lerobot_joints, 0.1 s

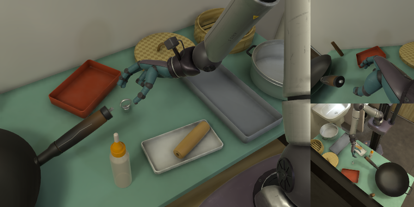R joints 29 50 15 109 93 42 -87, 542 63 1038, -6 80 -60, 100 1 -7, 69, tips 15 5 125, 24 89 125, 6 89 126, -10 40 66, -21 39 60. Torso joints 840. Base. Camera 13 307 1620, 57 -36 -74, -52 -85 1
{"j1.pos": 29.4, "j2.pos": 50.3, "j3.pos": 15.4, "j4.pos": 109.1, "j5.pos": 93.4, "j6.pos": 42.0, "j7.pos": -86.9, "grip.pos": 72, "thumb_x.pos": 15.4, "thumb_y.pos": 4.8, "thumb_z.pos": 124.7, "index_x.pos": 24.1, "index_y.pos": 88.6, "index_z.pos": 125.5, "middle_x.pos": 6.0, "middle_y.pos": 89.0, "middle_z.pos": 125.6, "ring_x.pos": -9.9, "ring_y.pos": 40.4, "ring_z.pos": 66.2, "little_x.pos": -21.1, "little_y.pos": 39.2, "little_z.pos": 59.7, "t1.pos": 839.8, "forward.pos": 0.0, "left.pos": 0.0, "turn_left.pos": 0.0}

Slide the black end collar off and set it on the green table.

{"j1.pos": 35.2, "j2.pos": 55.2, "j3.pos": 18.1, "j4.pos": 112.1, "j5.pos": 96.7, "j6.pos": 52.2, "j7.pos": -91.9, "grip.pos": 72, "thumb_x.pos": 15.4, "thumb_y.pos": 4.9, "thumb_z.pos": 124.7, "index_x.pos": 24.1, "index_y.pos": 88.4, "index_z.pos": 125.5, "middle_x.pos": 5.9, "middle_y.pos": 89.1, "middle_z.pos": 125.6, "ring_x.pos": -9.9, "ring_y.pos": 40.5, "ring_z.pos": 66.3, "little_x.pos": -21.4, "little_y.pos": 39.9, "little_z.pos": 58.9, "t1.pos": 839.8, "forward.pos": 0.0, "left.pos": 0.0, "turn_left.pos": 0.0}
